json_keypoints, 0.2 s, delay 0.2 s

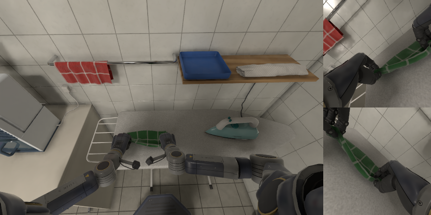R 413 -34 900, 23 3 -97, 96 14 23, 0, tips 14 43 122, 23 53 126, 4 55 125, -12 58 121, -28 56 110. L 422 150 934, 40 -5 -92, -91 13 -40, 0, tips 18 -44 123, 19 -56 126, 5 -49 124, -12 -44 120, -27 -53 109. Base. Camera 109 -4 1584, 64 -4 -77, -7 -100 0
{"right": {"points": [386.0, -38.1, 1017.0, 403.6, -35.8, 897.9, 422.9, -33.0, 902.5], "thumb": [13.7, 42.7, 122.1], "index": [23.4, 53.4, 125.7], "middle": [3.9, 54.7, 125.1], "ring": [-12.4, 58.1, 120.9], "little": [-28.4, 56.0, 110.3]}, "left": {"points": [374.2, 155.7, 1043.5, 413.2, 151.0, 929.6, 431.3, 148.4, 937.7], "thumb": [17.6, -43.9, 122.5], "index": [18.7, -56.4, 126.1], "middle": [4.8, -49.4, 123.9], "ring": [-12.1, -43.9, 120.3], "little": [-27.4, -53.2, 108.7]}, "base": [0.0, 0.0, 0.000]}

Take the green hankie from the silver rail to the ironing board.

{"right": {"points": [390.1, -37.0, 1019.1, 386.1, -38.0, 897.0, 430.4, -31.4, 904.0], "thumb": [14.8, 26.2, 124.0], "index": [20.3, 67.3, 125.5], "middle": [4.2, 66.8, 125.2], "ring": [-12.4, 67.1, 121.9], "little": [-27.8, 69.3, 108.8]}, "left": {"points": [374.5, 155.8, 1043.6, 413.5, 151.0, 929.8, 431.6, 148.5, 937.9], "thumb": [18.4, -65.0, 111.9], "index": [19.5, -38.3, 118.6], "middle": [4.7, -44.4, 121.4], "ring": [-12.1, -44.4, 120.3], "little": [-27.3, -53.3, 108.7]}, "base": [0.2, 0.0, 0.000]}
